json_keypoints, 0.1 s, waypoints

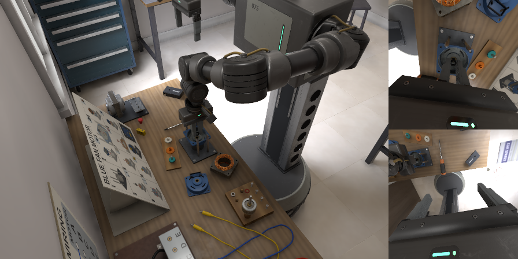R 356 -149 375, 0 0 -100, 0 -100 0, 110. L 458 48 90, 0 0 -100, 99 -13 0, 14. Base. Camera 819 681 895, -33 -59 -74, -85 53 -5
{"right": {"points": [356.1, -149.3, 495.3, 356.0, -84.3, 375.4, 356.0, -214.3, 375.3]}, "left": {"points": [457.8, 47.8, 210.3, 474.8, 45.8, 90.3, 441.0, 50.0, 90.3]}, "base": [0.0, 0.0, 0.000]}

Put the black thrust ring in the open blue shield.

{"right": {"points": [356.1, -149.4, 495.3, 356.0, -84.4, 375.4, 356.0, -214.4, 375.3]}, "left": {"points": [457.8, 46.7, 204.0, 470.2, 45.3, 84.1, 445.8, 48.3, 84.0]}}
